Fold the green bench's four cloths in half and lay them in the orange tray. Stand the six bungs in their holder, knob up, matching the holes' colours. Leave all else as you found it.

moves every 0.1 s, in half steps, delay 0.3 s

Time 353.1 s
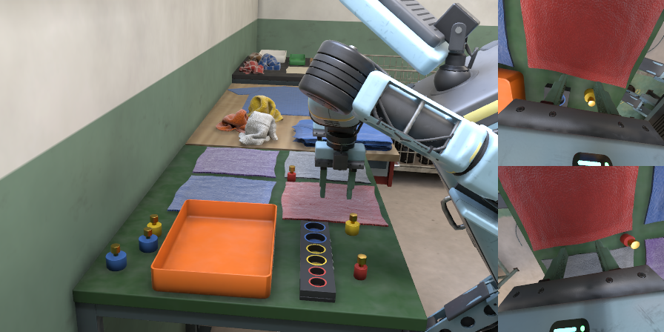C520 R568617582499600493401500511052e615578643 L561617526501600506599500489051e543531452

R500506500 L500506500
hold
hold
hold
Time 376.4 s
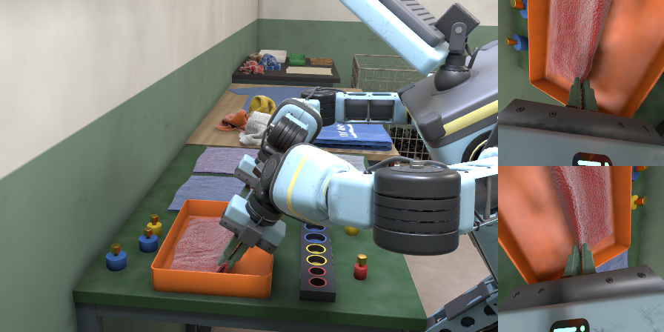C520 R503623512450586498414450507006e556574585 L498623457451586512586550492004e556557382

R508508501501500502500e503520500 L509506498
L504504499
hold
hold
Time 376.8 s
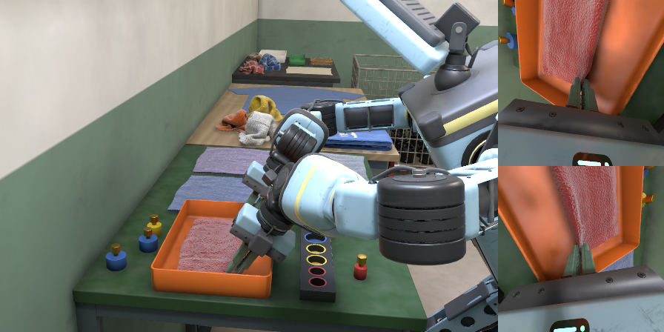C520 R506626511447585498415448507006e558583586 L501626457448585512585553492004e557559381

hold
R502498499500500500508 L500498500498500501510
R503496498500500500522e502512496 L502494499498500501524
R504492499e504520499 L504492499
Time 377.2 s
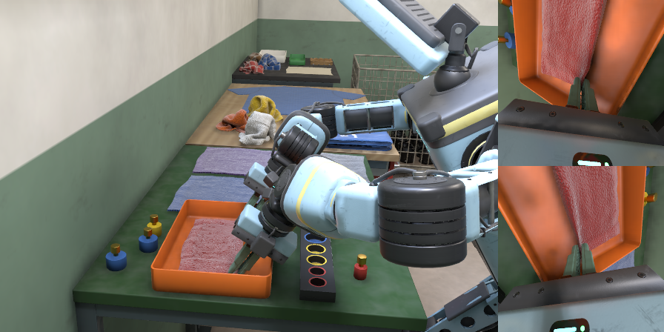C520 R507626512447585498415447507006e558584586 L502626457448585512585553492004e557559380

R507492499500500500505e504518499 L507490499500500500512
R510490500e502512496 L510490500502500499500
R513488500500500497504e502510496 L513488500502500496504
R517482499499500493500 L517482499499500493500
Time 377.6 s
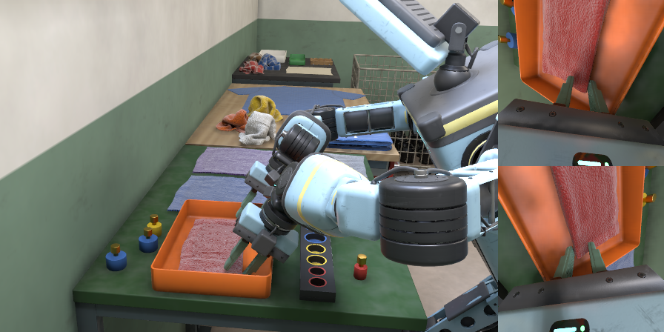C520 R507625511447585498415447507032e558586586 L503625457448585511584553492033e558559380

R519474498498500491506 L520474499498500491506
R519464498499500486500 L517466499497500487500
R514456499499500483506 L514458499499500483506
R504452499499500480500 L504452499499500480500
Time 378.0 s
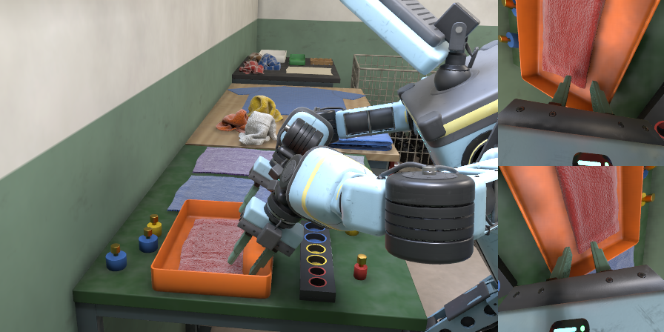C520 R511622511450586497414450507042e559588586 L506622457451586511586550492042e559557379

R497452500498500478500 L497452500498500478500e494468515
R490456500498500478500 L490456503498500478500
R488466502498500481500 L488466502499500480500
R493480501498500488500 L493480501500500487500
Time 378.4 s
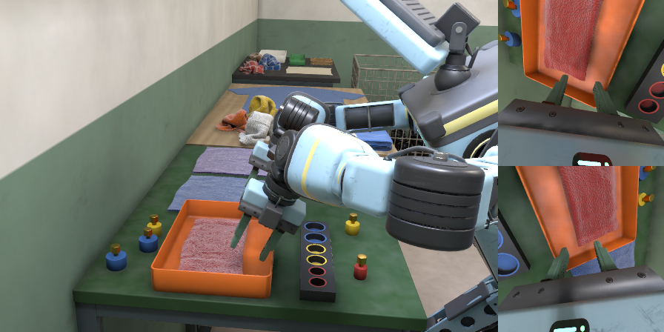C520 R513613511462592497408462508048e557583583 L508612456462592510592538492049e560553379

R497494500499500496503 L497494500499500496500
hold
hold
hold
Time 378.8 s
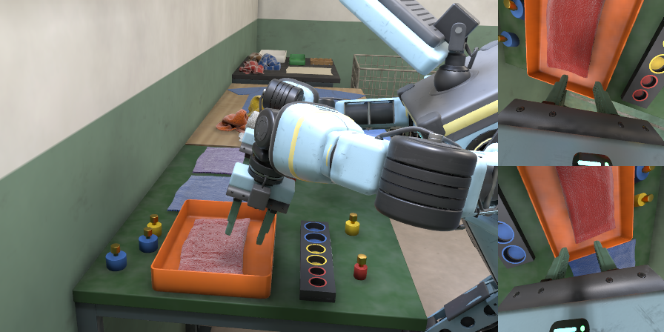C520 R511607511472596495404473509048e555579580 L506606457474596510596527492049e558549383

hold
R496500521502500499500e504494517 L496500521500500497500
R494500543500502497500e507494535 L492500545499500496500
R489500570498502494500 L488500568498502494500
R488502584498502491500 L484500582499502493500
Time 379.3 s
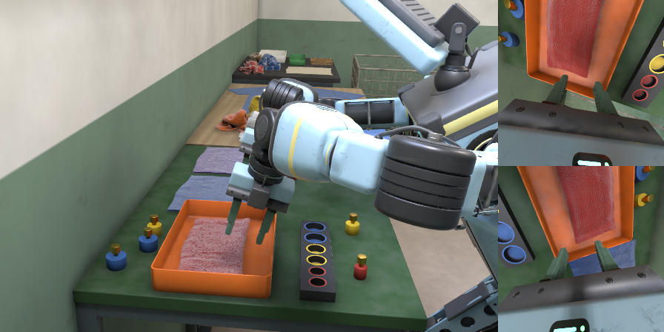C520 R511607511472596495404473508051e555579580 L506606457473596509596527492049e557549383

R487500590500502490500 L483498588501502492500
R487500590500502490500 L484500589500502490500e456486586
R487500590498502491500 L484500589498502491500
R487500590498502491500 L483500591499502493500
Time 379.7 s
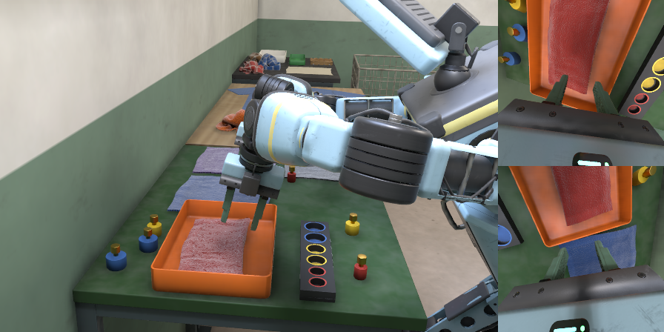C520 R509607527477597495403477510051e558579590 L503606472478597509597522490049e549546395

R487500590501502492500e522490547 L484500589499502493500
R487500590501502492500 L483500588498502491500
R487498590498500491500 L483498591499502493500
R487498590498500491500 L483500591501502492500
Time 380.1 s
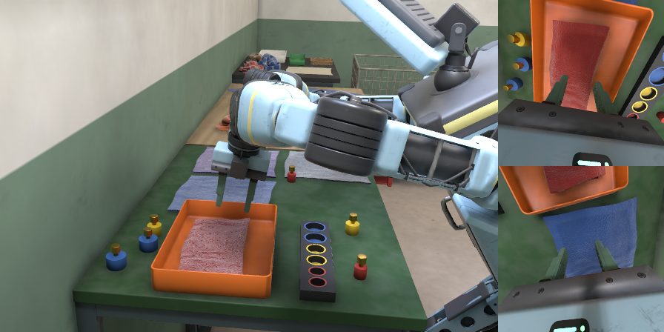C520 R506607546484599494402484511051e563579601 L500607492485599509598516489049e540545414

R487500590501502492500 L484500589501502492500
R486500588501502492500 L483500588498502491500
R486504585498502491500 L485502587499502493500
R490512580498502491500 L485510581499500493500
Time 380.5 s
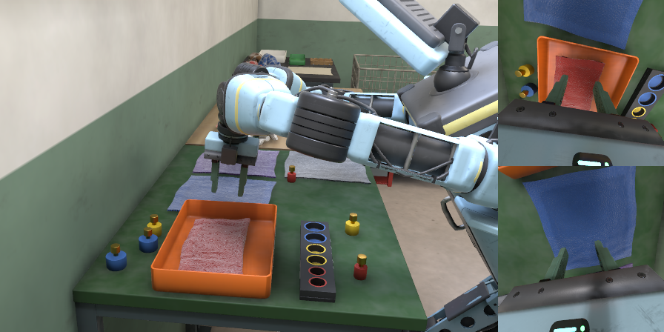C520 R503607565490599494401491512051e568578609 L496607511492599508599509487049e536547434

R492530563501502494500e512500516 L486530562501500494500
R490550542502502496500 L488550543499500496500
R490562523500500497500 L489564522500500497500
R493566511 L492566509
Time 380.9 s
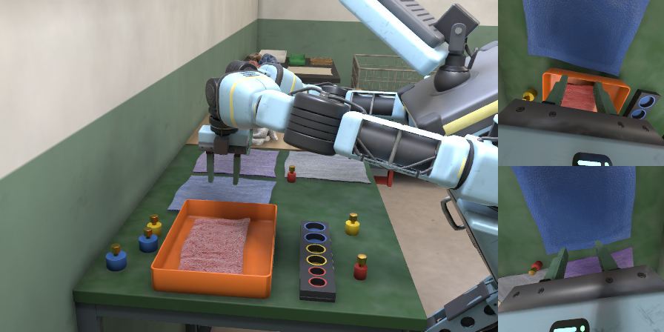C520 R501608583497600493401498514051e570577614 L494608529499600507599502486049e536552457

R497552505500500500500 L493554503500500500500
R498536504 L497536505
R500518503 L500518503
R500508500
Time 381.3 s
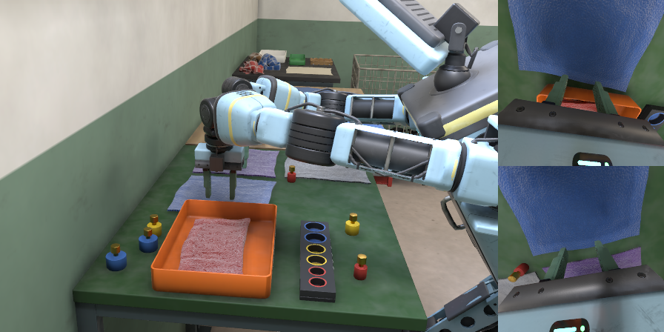C520 R500621588499600493401500514051e572581615 L492621533501600507599500486049e538560467

hold
hold
R499502498 L497504500
R497506500 L494508499
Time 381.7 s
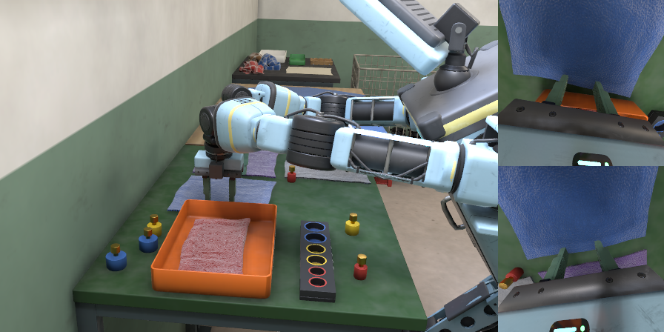C520 R499625588499600493401499514051e572583615 L492625534501600507599500486049e538563469

R497512500 L493512501
R496514498 L493512501
R499514498 L496514501
R500512500 L497512500
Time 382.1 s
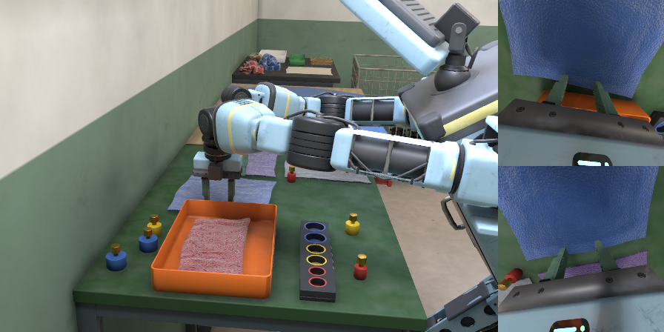C520 R499626588498600493401499514051e572583614 L491626534501600507599500486049e538564469

R500510500 L498510501
R500508500 L498506501
L500504500
hold
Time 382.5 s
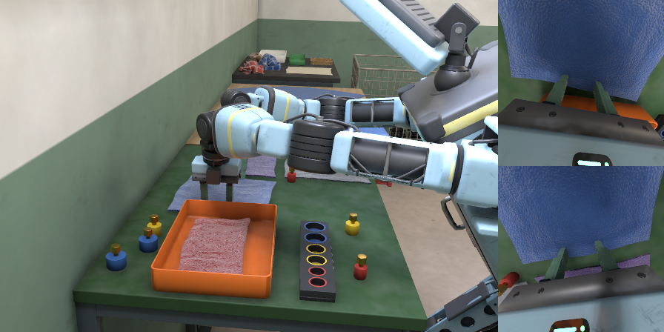C520 R499628588498600493401499514051e572585614 L490628534501600507599500486049e539566471

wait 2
R498502501 L500502500
R498504501 L500504500
R499506498 L500506500
R500506497500500500497 L500506500
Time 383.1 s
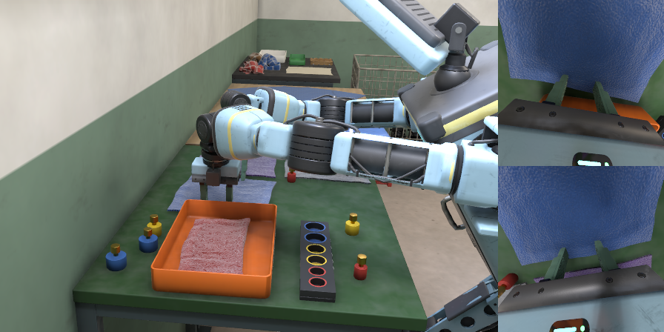C520 R499629588498600493401499514051e572585614 L490629534501600507599500486049e539567471

R502506499500500500509 L500508500
R500508500
hold
R499508498
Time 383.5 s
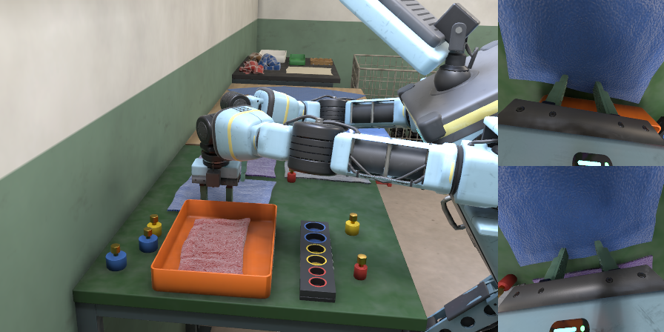C520 R499630588499600493401499514048e572586614 L490630534501600507599500486049e539567471

R499508498499500498494 L500506500500500500495
hold
L498508501
hold
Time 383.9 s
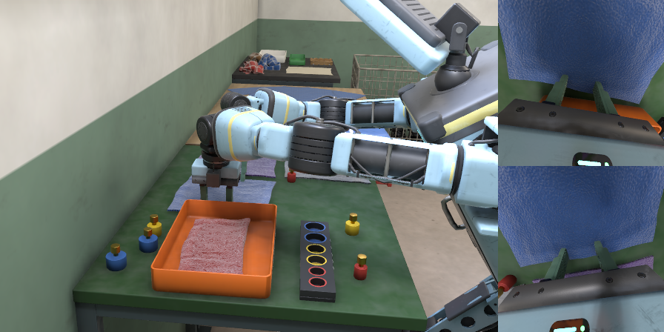C520 R499630588499600493401499514050e572586614 L490630534500600507599501486048e539567471

R498506501500500500492 L498506501500500500493
hold
R497508500
hold
